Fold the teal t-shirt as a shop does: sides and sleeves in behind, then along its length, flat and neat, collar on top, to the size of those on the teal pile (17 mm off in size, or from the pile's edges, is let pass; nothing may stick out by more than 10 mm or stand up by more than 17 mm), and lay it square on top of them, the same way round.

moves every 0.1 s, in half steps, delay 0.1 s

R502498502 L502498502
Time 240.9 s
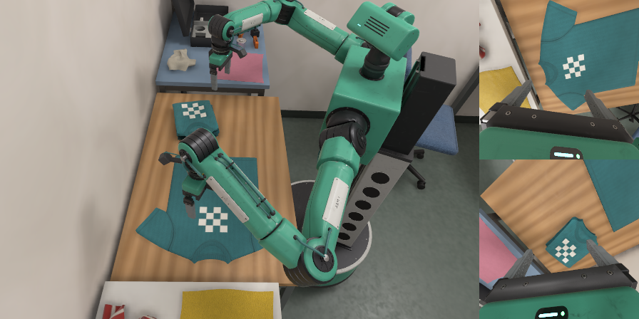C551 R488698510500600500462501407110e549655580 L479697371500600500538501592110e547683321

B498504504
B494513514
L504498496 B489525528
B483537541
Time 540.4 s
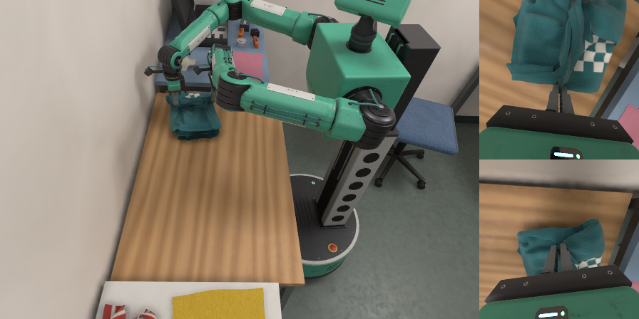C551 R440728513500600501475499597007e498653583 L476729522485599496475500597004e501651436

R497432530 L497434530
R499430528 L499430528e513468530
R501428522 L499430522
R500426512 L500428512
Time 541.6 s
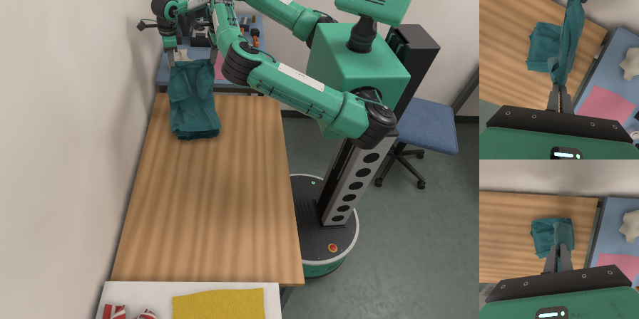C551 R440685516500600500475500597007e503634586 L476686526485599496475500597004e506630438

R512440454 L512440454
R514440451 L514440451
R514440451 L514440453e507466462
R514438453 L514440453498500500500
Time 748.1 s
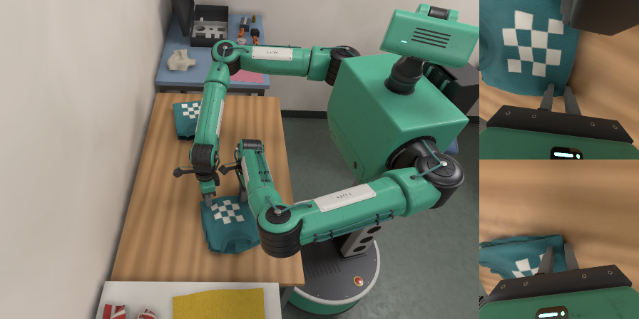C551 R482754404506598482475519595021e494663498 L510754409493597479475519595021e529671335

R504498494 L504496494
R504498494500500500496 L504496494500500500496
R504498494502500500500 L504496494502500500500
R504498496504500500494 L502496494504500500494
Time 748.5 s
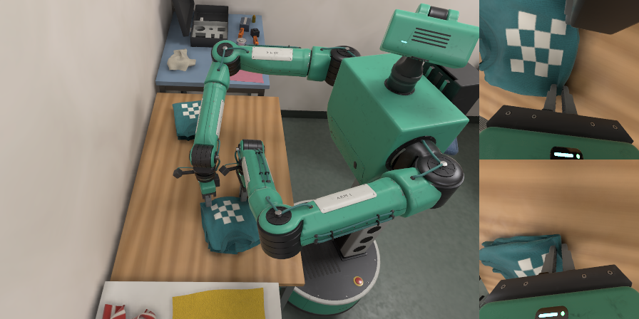C551 R482753403507598482475519595012e494663497 L510753408493597479475519595012e530671334

R504498496504500500494 L502498494502500502494
R502500496
L502500498500500500500
hold
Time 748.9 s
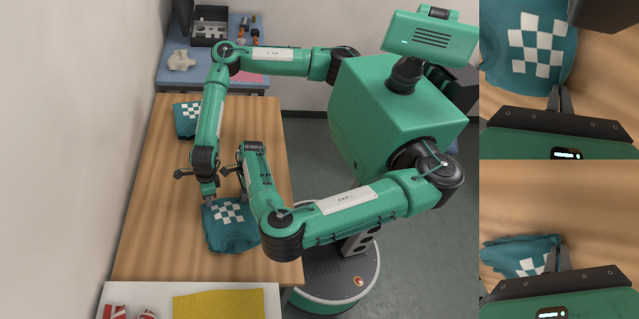C551 R482753402507598484475517595006e493663495 L510753407492598480475517595004e530671332

hold
hold
hold
hold
L502500498
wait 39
R502494502e500494500 L502492500
R500486506e500488504 L500484504
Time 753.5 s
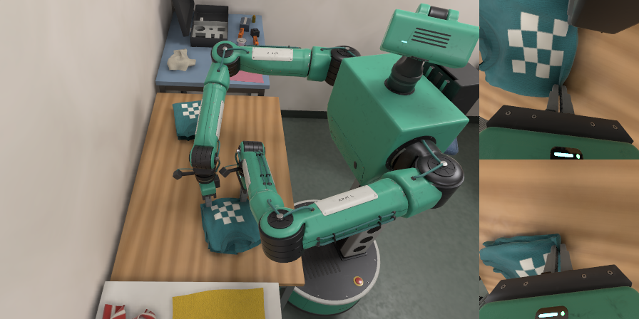C551 R482753402507598484475517595006e493663495 L510753407493598480475517595004e530671332

R496482510500500500490 L496480510
R493482516 L495482516
R489484522 L489486522
R485488529 L485488529
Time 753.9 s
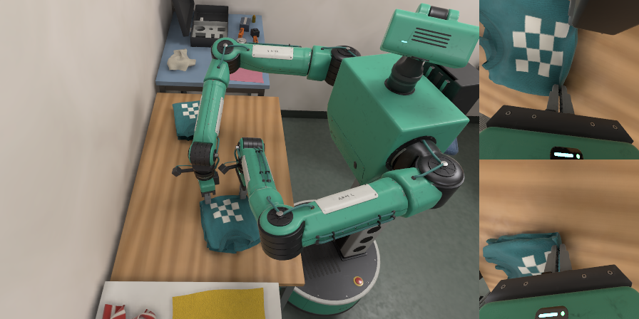C551 R481750404507598484475517595004e493660497 L509750409493598480475517595004e530669333

R481492533 L481492533e489496534
R479494533 L481494533
R479494533 L479496531
R481494531502500502500 L481496531502500502500
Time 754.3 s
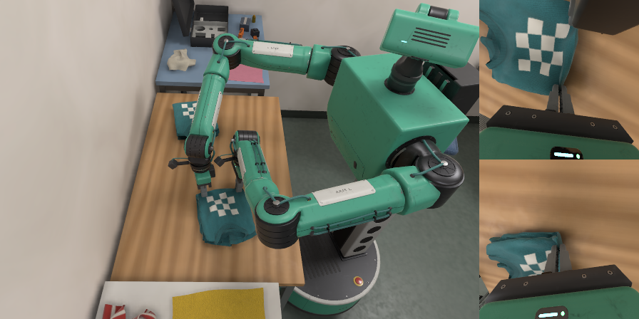C551 R477748410507598484475517595004e494660503 L505748415493598480475518595004e528669340

R481496531 L481496531
R481498531502500502500 L481496531
R481498531 L481498533502502502500
R481496533502502500500 L483498533504502502500
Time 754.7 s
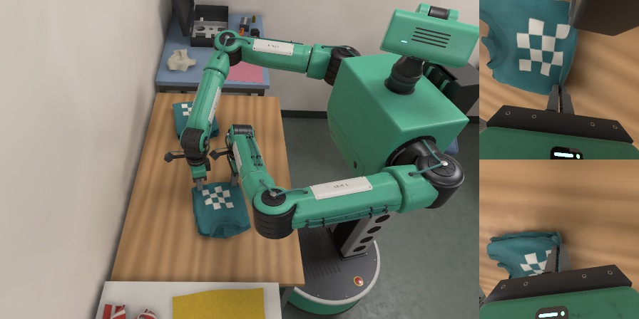C551 R473748416506599485474516595004e495659508 L501748422492598481475517595004e526669346

R481496531504500500500 L483498531
R481498531504500502500 L483496529
R483498533 L483498531502500500500e495498534
R485498533502500502500 L485498533504500502500e497500528
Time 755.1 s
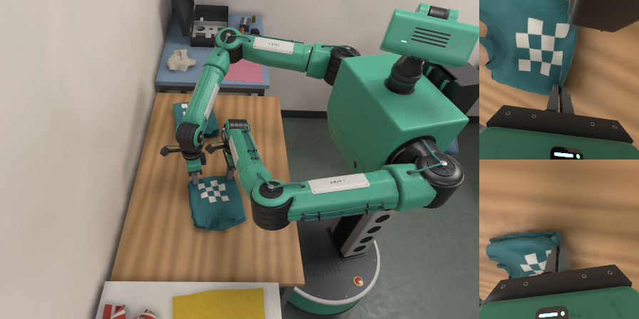C551 R468748423506599487475514596004e496659512 L497748429492598482475515596004e526671352

R487496532504500502500 L485498535504500502500
R487498532 L487498534504500502500
R487498534504500500500e504492512 L487498534504500502500
R487498536504500500500e504494514 L487498534504500502500
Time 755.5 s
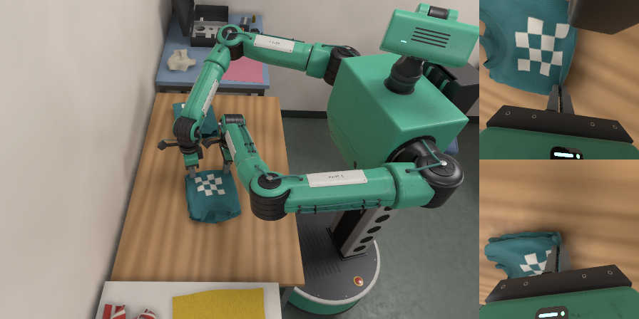C551 R465748429505599488475513596004e497658516 L493748435491598484475513596004e525671359

R489496534504500502500 L489498534504500502500
R491498534504500502500 L491496534506500502500
R493498532506500502500 L495498534
R493498530 L495498530504500502500
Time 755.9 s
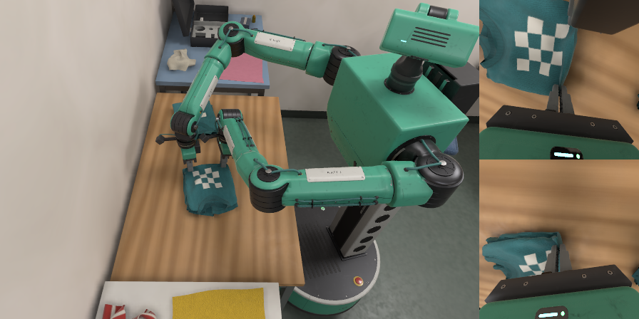C551 R462748438505599491474510596004e499657520 L490748443490599488475510596004e525672365

R495498524504500502500 L497498524
R499498518 L497498518504500502500
R500496508
L502498502
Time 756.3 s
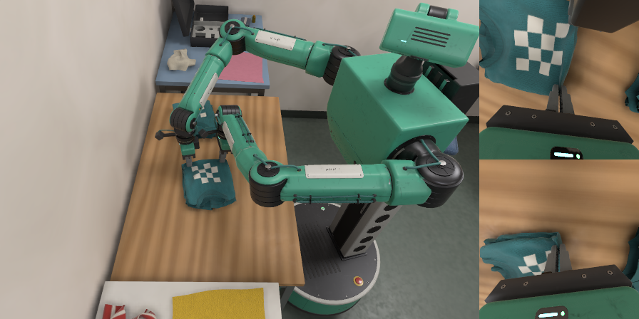C551 R461748443504600494475507596004e500657522 L489748449490599490475507597004e525673369

L504496500500500500500
hold
R502498500
L502498498
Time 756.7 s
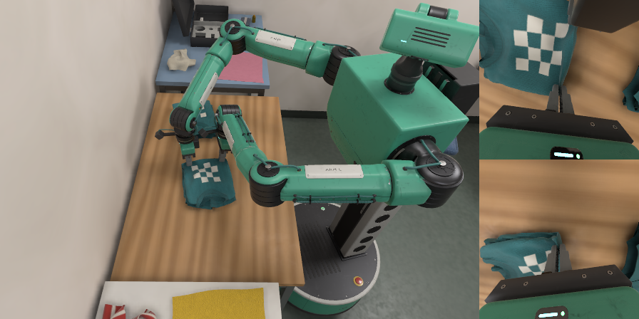C551 R461748444504600494475507596004e500657523 L489748449490599490475507597004e525674369

hold
R504498498
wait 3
R502498496 L502498496
R502498494 L504498494
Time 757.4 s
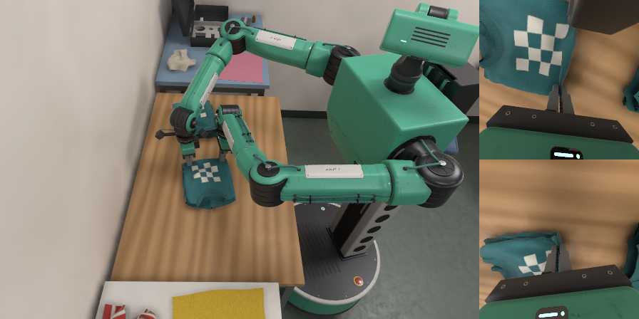C551 R461748444504600494475507596004e500657523 L489748449490599490475507597004e525674369

R504496492 L504498492 B500498499
R506496490 L506496490 B501496498
R506498486500498500500 L506498488500498500500 B501495498
R505500484 L505498484e498494490 B501494498
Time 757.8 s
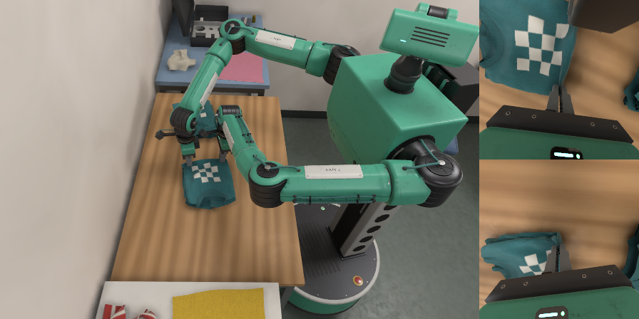C551 R461748443504600494475507597004e499657523 L489748449490599490475507597004e525674369

R507498478 L505498478 B501493497
R509496474 L507496476500498500500 B501493496
R509496472500498500500 L509498474 B501492495
R509498470 L511498470 B502490495
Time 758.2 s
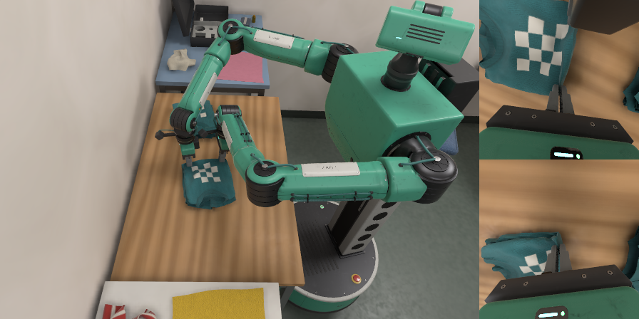C551 R461748443504600494475507597004e498657523 L489748449490599490475507596004e523672368

R511498468500498500500 L511498470500498500500 B502489495
R511500466500498500500 L509500468 B502488495
R513498462 L511500464500498500500 B502488494
R513496458500496502500e491498466 L513498462500496500500 B502487493
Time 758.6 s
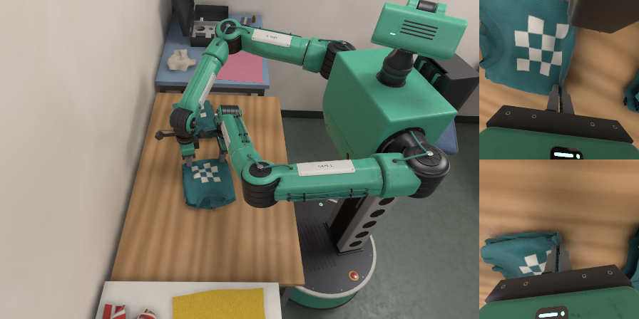C551 R461748443504600494475507596004e496658524 L489748449490599490475507597004e520672368

R513498458e489500460 L513498460 B502486493
R514498453500496500500e489504458 L513498458500496500500 B503485493
R514498453e491506460 L512498456 B503485492
R514500451500498500500e491506458 L514500455500498498500 B503484492
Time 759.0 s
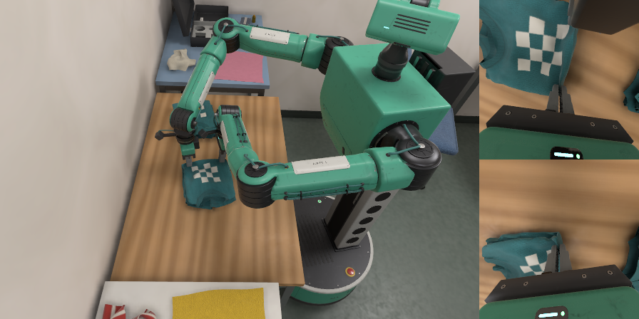C551 R461747443504600494474507596004e493657525 L489747449490599490474507596004e517671367

R514498449500496500500 L514498451500496498500 B502484492
R516496449 L516496451500496500500 B503483492
R516498449500496500500 L516498451500496500500 B503483491
R516496445 L514498451e508492456 B503482491
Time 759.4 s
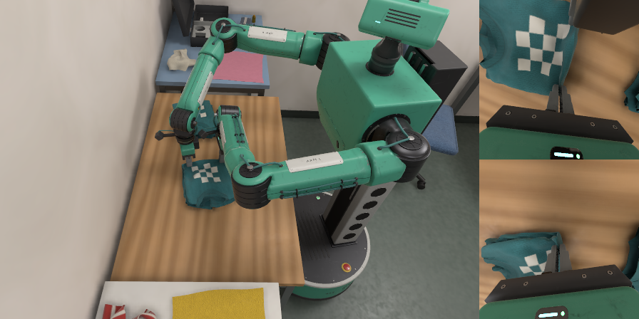C551 R461748443504600494475507596004e491658526 L489747448490599490475507597004e514671366

R514498445500496502500 L512500452500496500500 B503482491
R516498447 L514498451 B503483492
R516498447500496500500 L516498449500496500500 B503483492
R516498445500496500500 L516498449500496500500 B503482491
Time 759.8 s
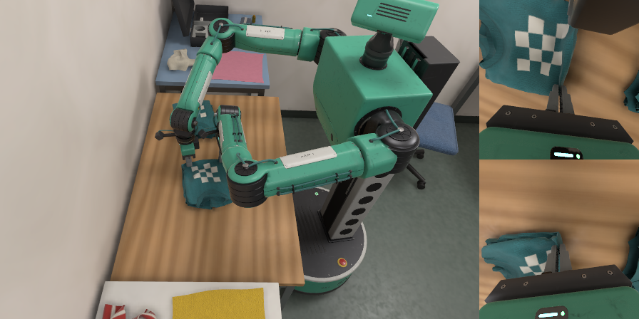C551 R461748443504600494474507596004e489659528 L489748448490599491475507597004e511670366

R516498447 L514498451498496500500 B503482491
R516498449498496500500 L514498451498496500500 B503482491
R514498449 L514498453e514492455 B502483492
R514498449500496500500 L514498453500496500500e515490457 B502484492
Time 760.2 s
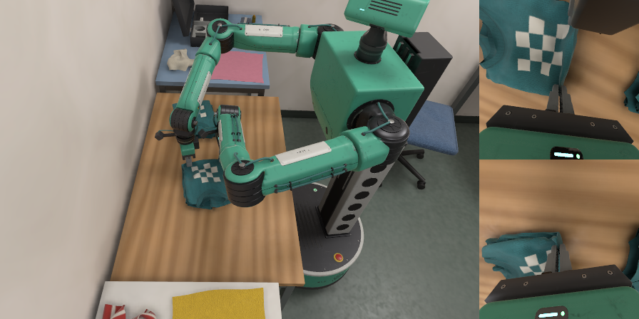C551 R461748443504600494474507596004e487660529 L489747448490599490475507596004e509669366

R516498451 L514498453 B503484492
R516496453500498500500 L514498455500496500500 B503484492
R514498453500496500500 L513500458 B503484492
R513498458e500502452 L513500462500498498500 B502485493
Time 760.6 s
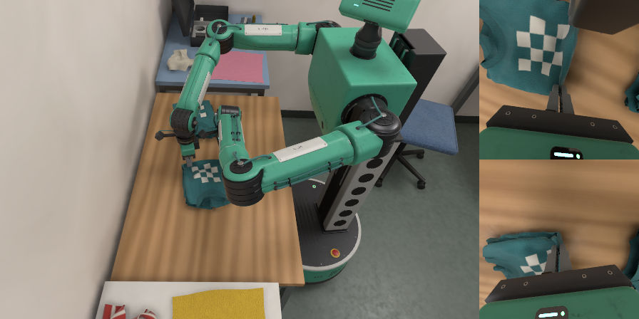C551 R461748443504600494475507596004e486661530 L489747448490599490474507596004e508668366

R513498460 L513498464500498500500e517496463 B502486493
R513498460500498502500 L511498462500496500500e517492465 B502487493
R513496462 L511496466 B503488494
R511502468500496500500 L511502468 B502488494
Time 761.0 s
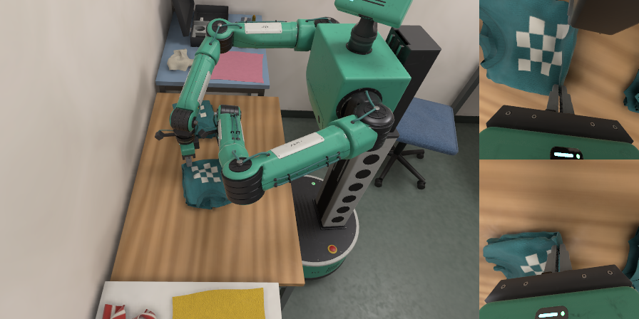C551 R461747443504600494474507596004e486660529 L489747448490599490474507596004e508667366

R509498470 L509498472500498500500 B502489495
R509496474 L509498476 B501490495
R509496474 L509496478500498500500 B502491496
R507498478500498500500 L507498478500498500500 B501492496
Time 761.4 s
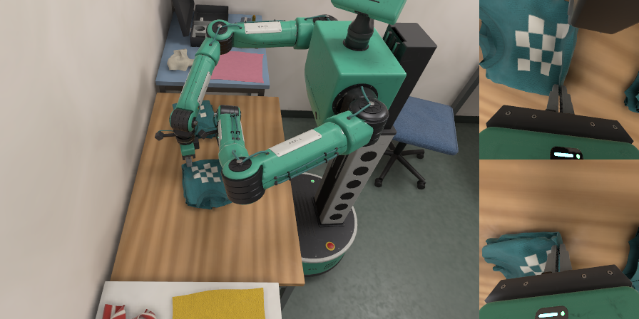C551 R461748443504600494474507596004e486661529 L489748448490599490475507597004e508667367

R507498480 L505498482 B501493497
R505498484 L506500486 B501494497
R508498488 L506498490 B501495498
R504498492 L504498492500498500500 B501497498
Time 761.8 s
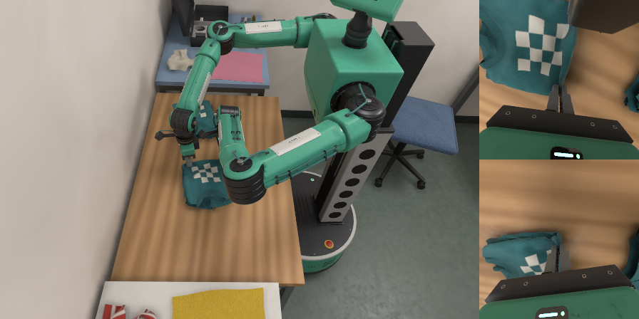C551 R461748443504600494474507596004e487662530 L489748448490599490475507597004e509666367

R504498496 B500498499
L504498498
R502498500
hold
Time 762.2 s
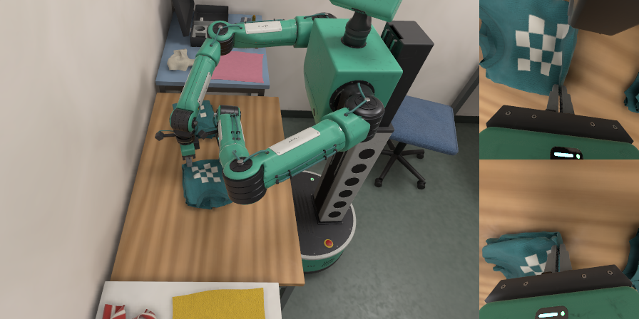C551 R461748443504600494475507597004e487662530 L489748448490599490474507596004e509666367

hold
hold
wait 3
R500496508 L500498508
R498494514 L499496516
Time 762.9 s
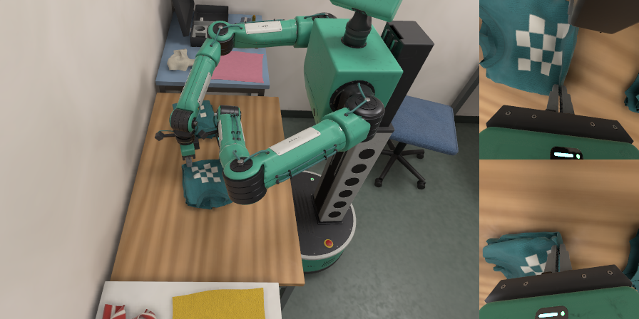C551 R461748443504600494475507597004e487662529 L489748448490599490474507596004e509666367

R497492522 L497494524
R497492528 L495492530
R495490532 L493490532
R493488532 L493490534
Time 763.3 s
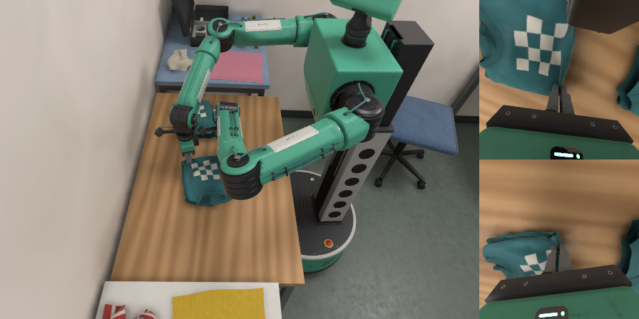C551 R460747447504600494475507597004e487661533 L488747453490599490474507596004e507667370

R495488532498498500500 L493490534
R495486532 L493488534
R495484532 L493484534
R493482532 L495482534
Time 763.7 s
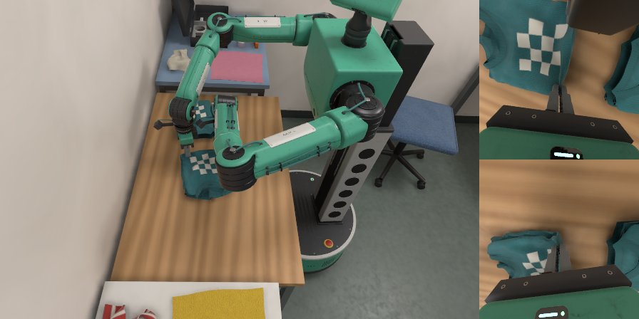C551 R458744453504600493474508596004e486660540 L486745460490599490474507596004e504667376

R493482532 L495482532e485486531
R493480530 L493480530e487486528
R495480530 L493480530
R495480530 L495482532
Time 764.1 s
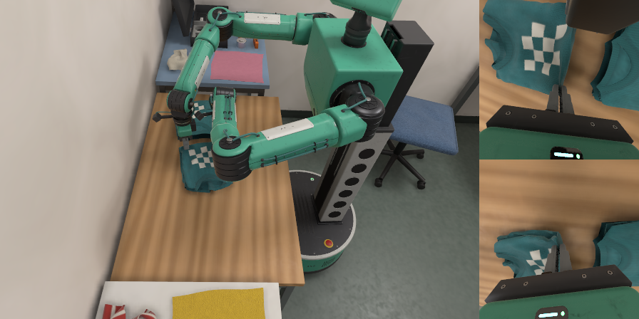C551 R457741460504600493474508596004e486657546 L485741467490599490474507596004e501664382

R495482530 L493484532
R491482532 L493482532
R493484532 L493484532
R493484534 L493486534
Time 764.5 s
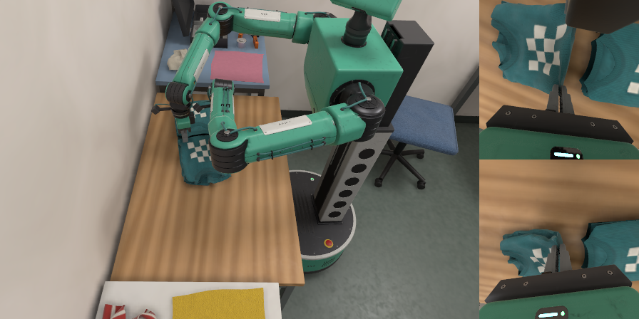C551 R455737466504600493474508596004e486655552 L483738473490599491474507596004e499664388

R493486534 L493486534
R491486534 L493486534500500502500
R493488534 L491488534
R493490536 L491490534
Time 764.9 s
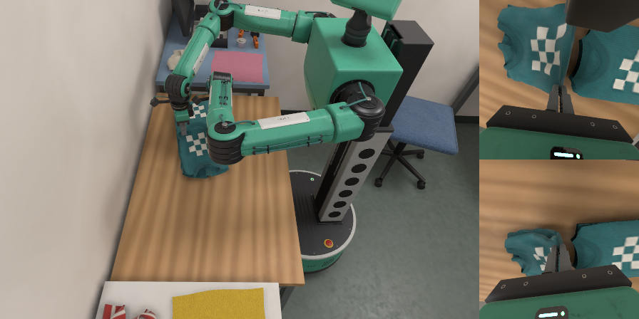C551 R453735473504600493474508596004e487653558 L481735480490599490474507596004e497663395

R493494536 L493492534
R493496534502500502500 L493496534e493498534
R493496534 L493498534e493496534
R491496534 L493496532
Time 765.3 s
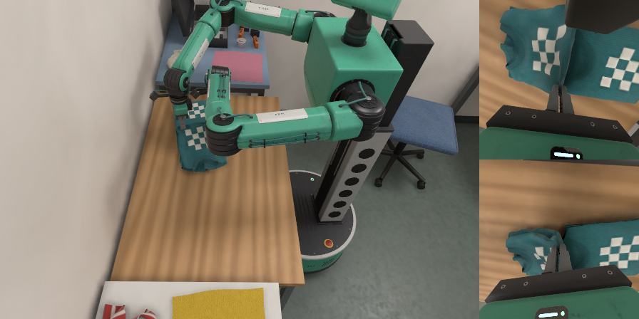C551 R451734481503600494474507596004e488652564 L479734488490599490474507596004e495663402

R493498534 L493496534
R491494534 L493496534
R493498534502500500500 L493498534
R493498534 L493498534502500502500
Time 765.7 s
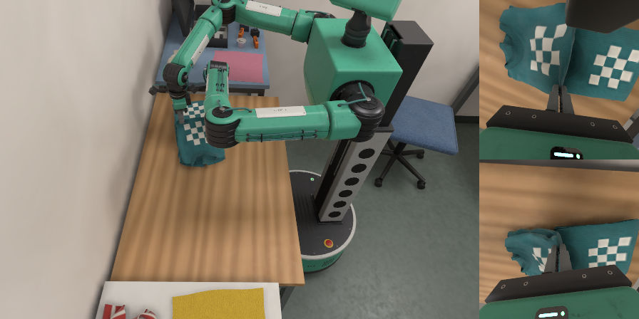C551 R449733488503600494474507596004e489652570 L477734495490599490474507596004e494663409

R493498534 L493498534
R493498534e507498522 L493498534
R493498534e505496516 L491498534
R493498530502500500500 L493498532
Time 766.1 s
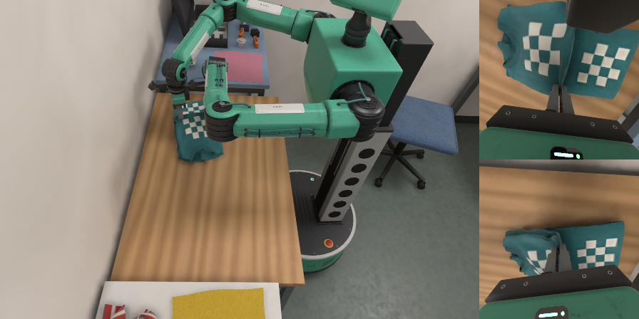C551 R447734494503600494474506596004e491651575 L475734501490599491474506596004e494664416

R495498524 L495498524502500500500
R497496518 L499498516
L500498506
hold
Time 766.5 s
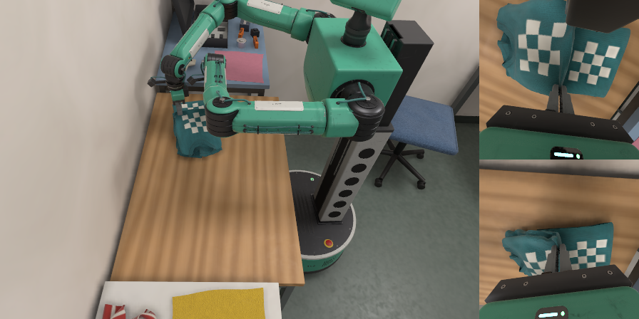C551 R446733500504600495474506596004e492651578 L474734507490599492474505596004e493664421

R502498498
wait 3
L502498500
hold
L504498500
L504498500
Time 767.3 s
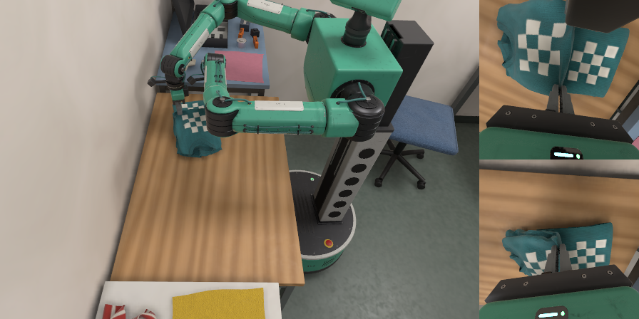C551 R446733500504600495474506596004e492651578 L474734507490599492474505596004e493664422

hold
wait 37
R502498504500500502500 L502498504
R502498510 L502498510
R503500516502500502500 L503500516
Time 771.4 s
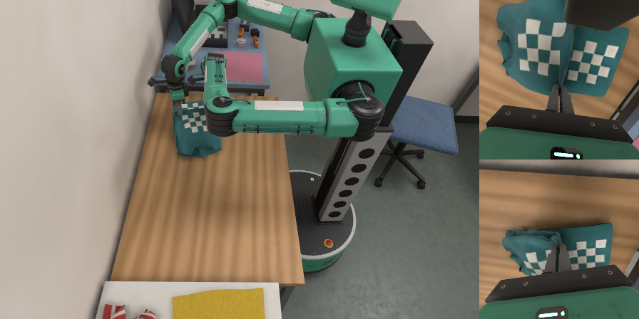C551 R446733500503600495474506596004e492651578 L474734508490599492474505596004e493664422

R501500520502500502500 L501500520502500502500
R501500522502500502500 L499502524
R499502524 L499502526
R499502526502500502500 L499502526502500500500e503502524
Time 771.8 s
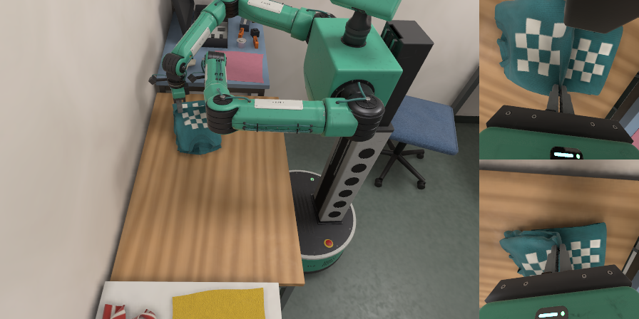C551 R446734505502600496474505596004e493650581 L474734512489599492474505596004e494665426

R499504526 L499502526e503502522
R499504524502500504500 L499504526502500502500e503504524
R499506526 L497506526502500502500
R495502526 L495502526
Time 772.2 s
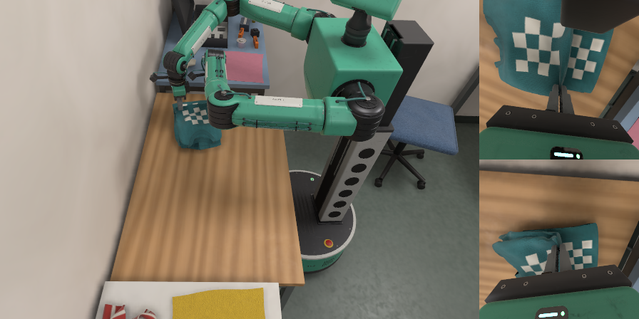C551 R445735510501600497474503596004e495651585 L473736518489599493474504596004e494666431

R497506526502500502500 L497506524504500500500
R495508524 L497506524
R495506524502500502500 L495506524
R495506524502500502500 L495508524502500502500
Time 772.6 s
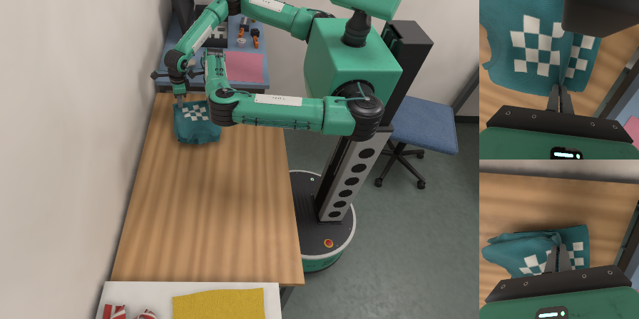C551 R444737515499600497474502596004e496651588 L472737523489599495474502597004e495667436

R495508524 L497508524
R497508522502500502500 L497508522502500502500
R497508520 L497506520
R497506516 L497506516
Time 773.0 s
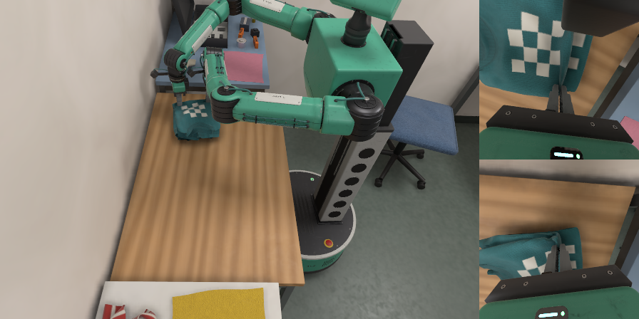C551 R442739521498600498474501596004e497652591 L470739529488599496474501597004e496669442

R498504512502500500500 L498504512502500500500
hold
L502498500
R502498498
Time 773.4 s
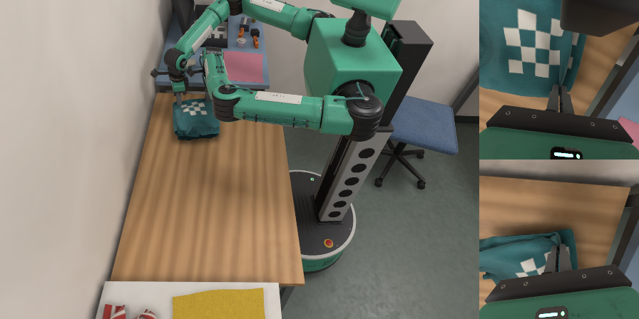C551 R442740524498600499474501597004e498653592 L470740531488599497474500597004e497670444

hold
R502498500
R502498502 L502498500
R502500504 L502498504
R502500506 L504500506
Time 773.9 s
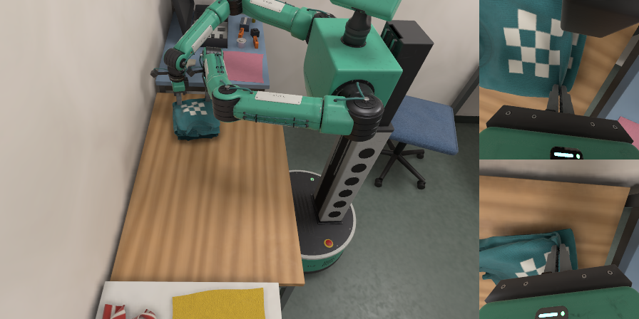C551 R442740524498600499474500597004e498653592 L470740531488599497474500597004e497670444

R504502510 L504502508
R502502512 L502502508
R502504512 L502502510
R500504510 L502504510
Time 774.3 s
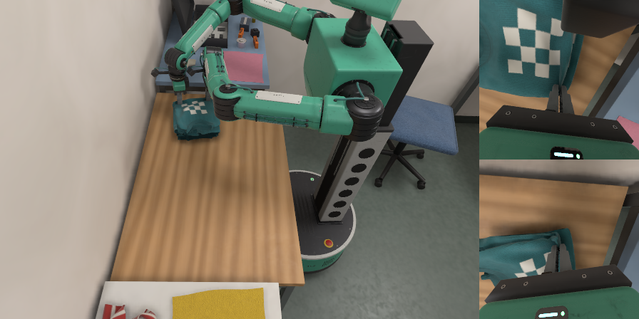C551 R442740525498600499474501596004e499653594 L470741533488599497474500597004e498671446

R500506510 L500504508
R498506510 L498504506e504500510
R498506508 L498504506e502496514
R498506506e498500496 L498504504e502500512
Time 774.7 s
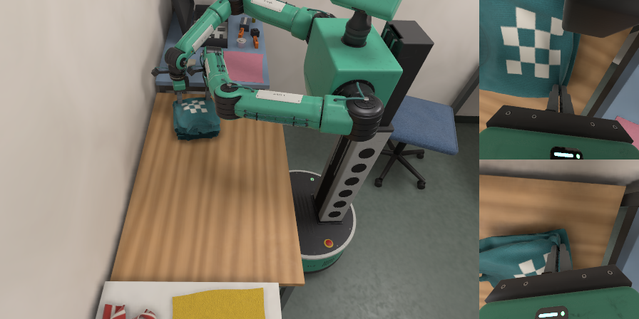C551 R442741528498600499474501597005e499654595 L470742535488599497474500597004e498671449

R498508506 L500504504e504508504
hold
hold
hold
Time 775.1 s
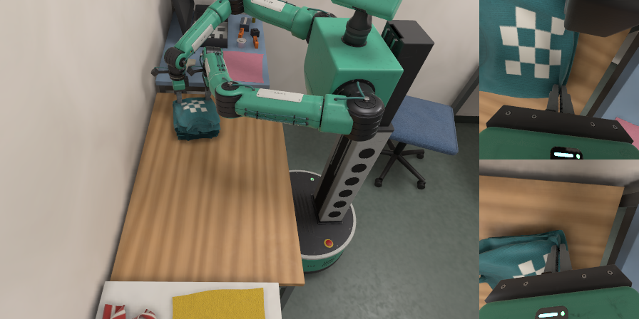C551 R441742529499600499474501596005e499653595 L469743536488599497474500597004e499671450

hold
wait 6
R500500504502500500510 L500498502500500500509
R500498508502500500515 L498498506500500500516
R498496506 L498498508
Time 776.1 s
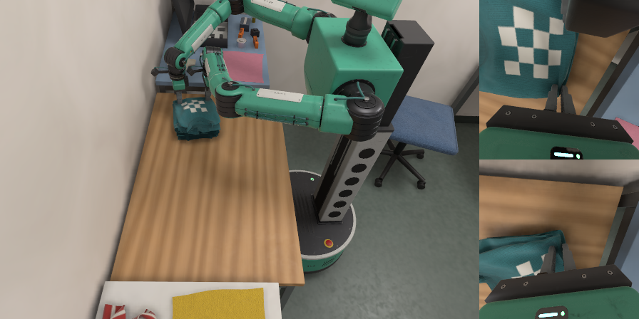C551 R441742530499600499474501597020e499653595 L469743536488599496474501597018e499671450

R500494504500500502507 L500496506500500500507
R500496504 L502496506
R500498506500500500507 L500498506502500502507
R500498508 L500498506
